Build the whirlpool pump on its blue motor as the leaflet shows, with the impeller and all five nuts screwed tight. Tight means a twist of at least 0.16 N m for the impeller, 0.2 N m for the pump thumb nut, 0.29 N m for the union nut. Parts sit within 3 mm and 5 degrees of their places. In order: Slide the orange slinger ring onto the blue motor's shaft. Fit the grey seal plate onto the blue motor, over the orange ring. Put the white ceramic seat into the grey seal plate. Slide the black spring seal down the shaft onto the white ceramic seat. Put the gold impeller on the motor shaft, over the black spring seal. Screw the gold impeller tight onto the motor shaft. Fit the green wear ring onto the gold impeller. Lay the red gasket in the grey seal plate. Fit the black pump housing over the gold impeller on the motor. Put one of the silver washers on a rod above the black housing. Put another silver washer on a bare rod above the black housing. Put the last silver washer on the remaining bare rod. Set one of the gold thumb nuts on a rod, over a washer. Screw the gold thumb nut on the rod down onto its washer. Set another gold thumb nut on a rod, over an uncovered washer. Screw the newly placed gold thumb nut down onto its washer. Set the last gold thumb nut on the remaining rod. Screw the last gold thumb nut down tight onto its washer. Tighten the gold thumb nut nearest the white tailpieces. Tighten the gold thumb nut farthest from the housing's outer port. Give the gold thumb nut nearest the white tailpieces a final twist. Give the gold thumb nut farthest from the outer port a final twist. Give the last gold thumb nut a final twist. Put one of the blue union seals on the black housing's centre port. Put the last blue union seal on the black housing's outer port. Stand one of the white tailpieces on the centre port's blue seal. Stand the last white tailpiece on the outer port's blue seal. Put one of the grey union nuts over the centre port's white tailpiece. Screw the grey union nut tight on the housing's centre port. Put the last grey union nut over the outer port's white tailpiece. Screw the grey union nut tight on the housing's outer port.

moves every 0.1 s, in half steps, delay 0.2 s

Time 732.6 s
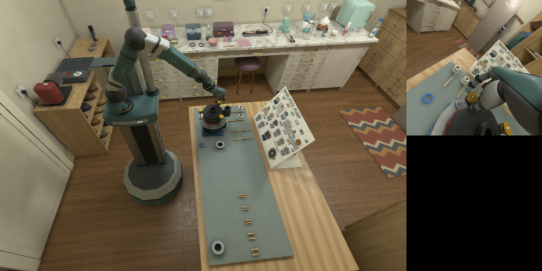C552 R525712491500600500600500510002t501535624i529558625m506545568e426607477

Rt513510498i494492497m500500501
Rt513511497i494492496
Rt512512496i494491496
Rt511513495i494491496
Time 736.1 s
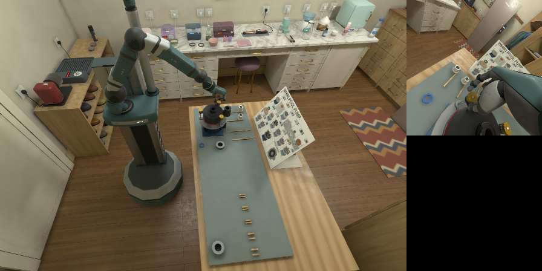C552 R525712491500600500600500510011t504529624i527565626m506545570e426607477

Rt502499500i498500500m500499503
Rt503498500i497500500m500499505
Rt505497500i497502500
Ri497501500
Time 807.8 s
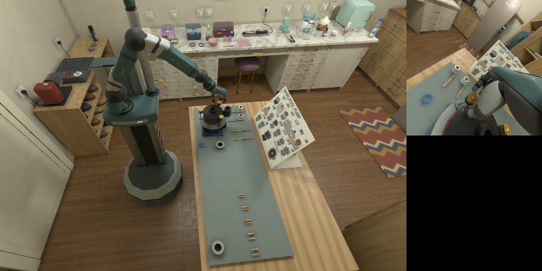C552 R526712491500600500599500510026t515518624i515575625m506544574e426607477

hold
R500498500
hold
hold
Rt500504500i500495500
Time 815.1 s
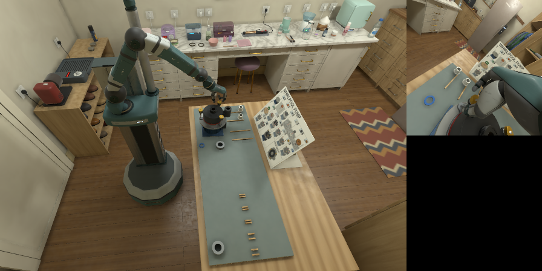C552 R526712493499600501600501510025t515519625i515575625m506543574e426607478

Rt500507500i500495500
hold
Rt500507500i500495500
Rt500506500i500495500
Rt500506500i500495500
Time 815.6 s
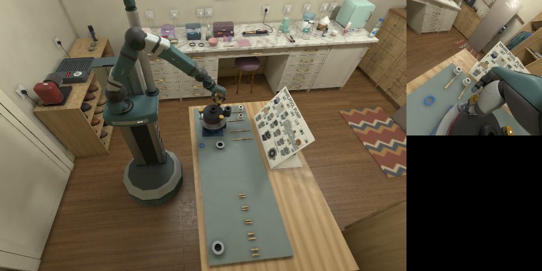C552 R526712493499600501600501510018t515525625i515571625m506543574e426607478

Rt500505500i500495500
Rt500506500i500495500
Rt500506500i500495500
Rt500506500i500494500
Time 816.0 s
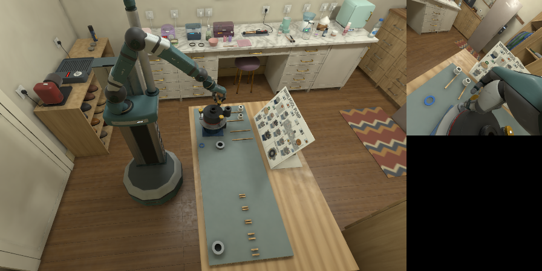C552 R526712493499600501600501510008t515531625i516565626m506543574e426607478

Rt500506500i500494500
Ri501494500
Rt500508497i501492497
Rt501519492i503482492m500500497
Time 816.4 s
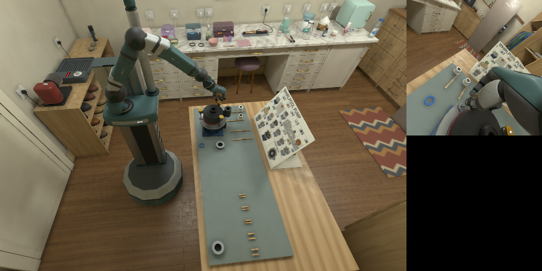C552 R526712493499600501600501510000t516537625i515560626m506543574e426607478

Rt503529486i505473486
R500498497t503532483i506471484m500500497
Rt503532481i506472482m500500497
R501498499t504534479i507469480m500500497
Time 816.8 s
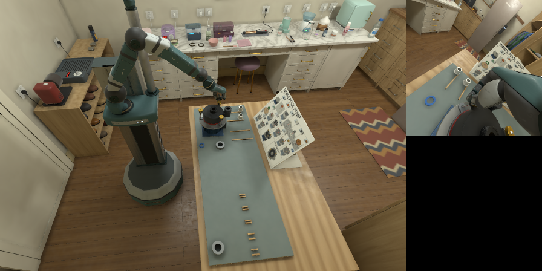C552 R525712493499600501600501510000t517545623i517551623m506543572e426607478

Rt498499502i499502503m500500504
hold
R499500499i500500501
Rt499514494i502486494m500501500
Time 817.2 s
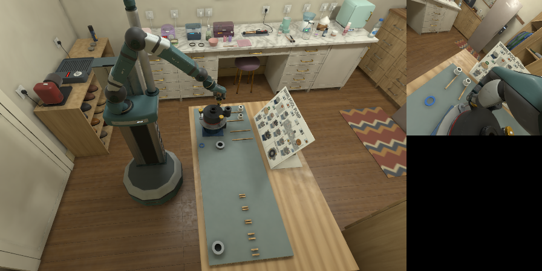C552 R526711493499600501600501510000t517544624i517552625m506543572e426607478

Rt501525488i505475488m500500497
R500500500t504541474i509461473
Rm500500497
Rt504538477i509462475m500500497
Rt503536478i508463476m500500497
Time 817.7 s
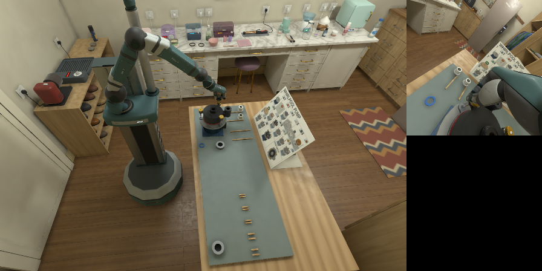C552 R525711494499600501600501510000t517545624i517551625m506543572e426607478

Rt503534480i508466478m500500497
Rt503534481i508466480m500500497
Rt503535480i508465478m500500497
Rt503536479i508463477m500500497
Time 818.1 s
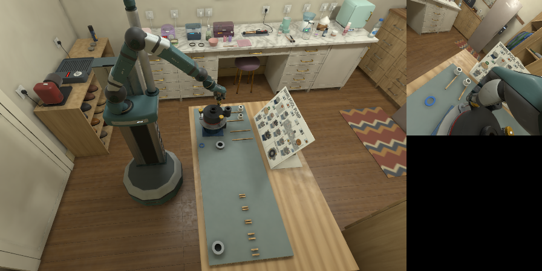C552 R526711494499600501600501510000t517544624i517552626m506544568e426607478

Rt502533480i508465478m500501498
Rm500501498
Rt500533480i508465477
Rt499533479i508464476
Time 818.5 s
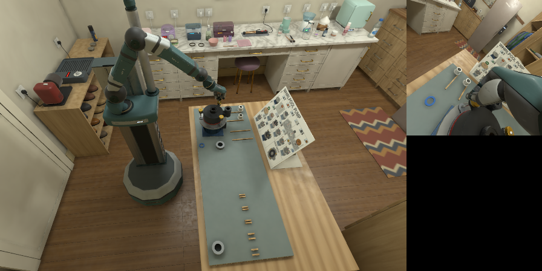C552 R526711494499600501600501510000t522548623i517551625m506544564e426607478

Rt498534479i508463476
Rt498535477i509462474
Rt497535477
Rt497534478i509463475
Rt498528481
Rt495512492i503485490m500500502
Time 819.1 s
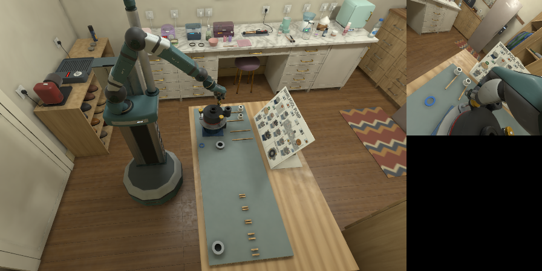C552 R526711494499600501600501510000t528554620i518544623m506545564e426607478

Rt491484503i499513502m500499507
Rt489470505i497531504m500499509
Rt488465505i497530504m500499508
Ri498525504
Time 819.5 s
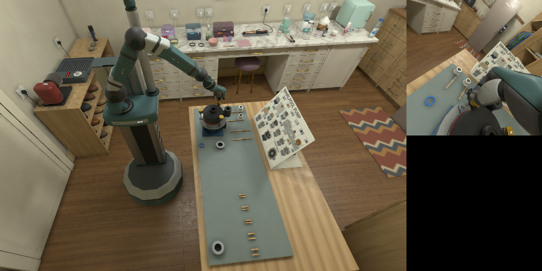C552 R526711494499600501600501510000t528552619i518545621m506544568e426607478

Rt494486501m500500502
Rt497496500
hold
hold
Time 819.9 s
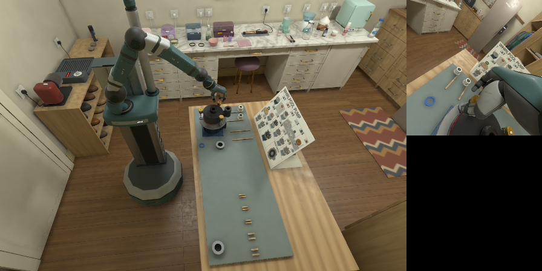C552 R526711494499600501600501510025t516519624i516574626m506543574e426607478

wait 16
R500500503497496500500
R498500504496494498500
R500500503497496500500
hold
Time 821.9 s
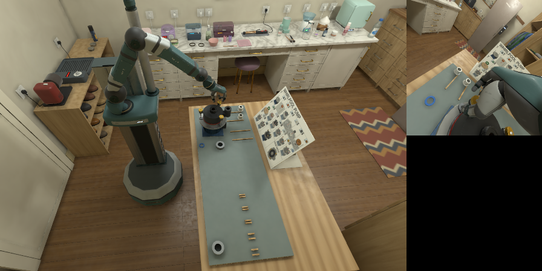C552 R526711494499600501599501510025t515519624i516574626m506543574e426608478

hold
hold
R499498493501502499500t500504500i500496499
R501498483501506499500t501512498i501488497m500500498
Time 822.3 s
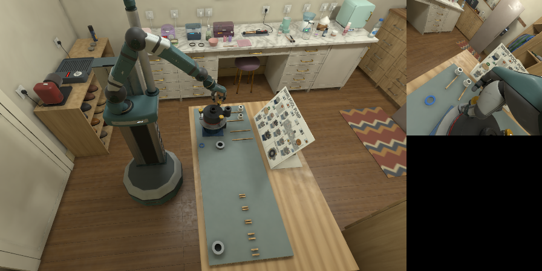C552 R526711494499600499599501513025t515519624i516574626m506543574e426608478

R501500480t500504500i500495499m500501500
R502502482500504500500t501512498i501489498m500500498
R502502490t500501500i499500500m500500501
Rt500510498i500491498m500500498
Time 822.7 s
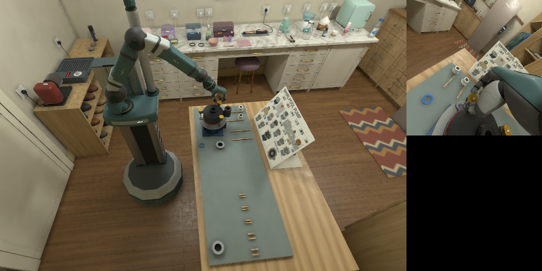C552 R526711491500600500599500510014t516526623i516566624m506543573e426607477

Rt499494501i499506501m500500502
Rt499493502i499506502
R500500497t499492502i499507502m500500502
R500500497t500497501i500502501
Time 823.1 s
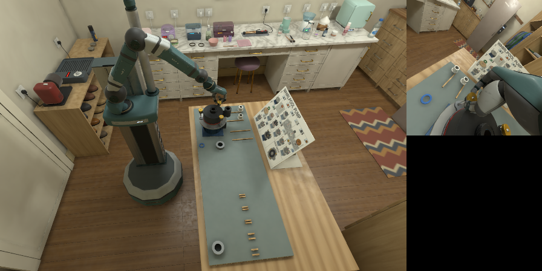C552 R526712490500600500600500509013t515527624i516567625m506543573e427608477

R500500497t500501500i500499500
Rt500502499
hold
hold
hold
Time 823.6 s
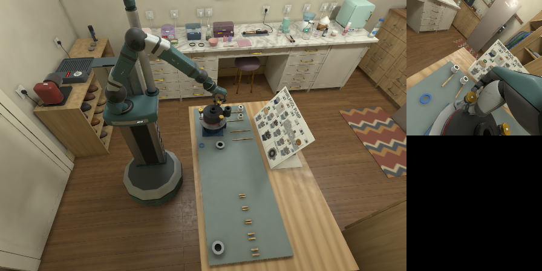C552 R526712490500600500600500509018t515524624i515570626m506543574e427608477

hold
R499500501
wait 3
Rt500504500i500493499
hold
Rt500504500i500493500
Rt500504500i500499500
Rt500504500
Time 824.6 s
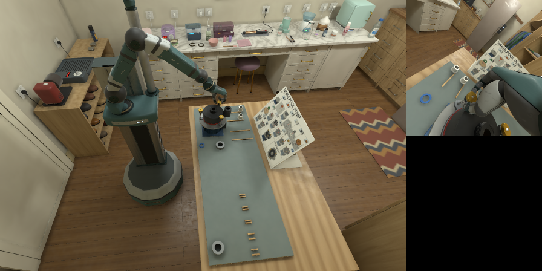C552 R526712490500600500600500509014t515526624i515566625m506543574e427608477

Rt500504499i501493498m500500499
Rt501509497i502486496m500500497
Rt501514495i503481494
Rt501514496m500500497
Rm500500497
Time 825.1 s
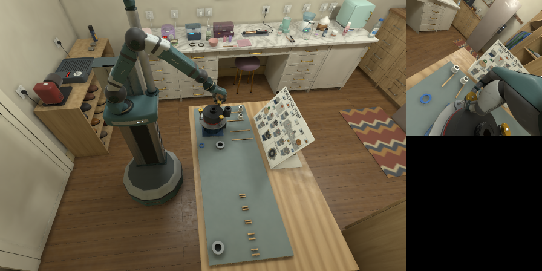C552 R526712490500600500600500509011t515529624i515566626m507544574e427608477

Ri502484495m500500497
Rm500500497
Rm500500497
hold
Rm500500497
